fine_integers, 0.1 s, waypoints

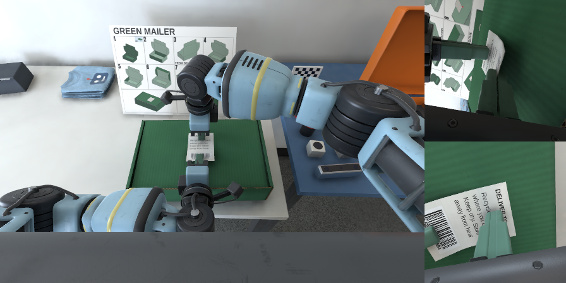R 517 32 890, 1 1 -100, 100 2 1, 0. L 434 34 893, 93 2 -36, -36 0 -93, 0. Base. Head 0 54. Camera 145 0 1378, 58 0 -81, 0 -100 0
51732,3166,88965,22000,22367,182,0,43436,3441,89311,-14853,14611,-9918,0,0,0,0,10,9469

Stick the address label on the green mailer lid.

51728,3239,88856,22087,22334,135,0,43477,3447,89344,-14853,14612,-9918,0,-26,-5,2,9,9441
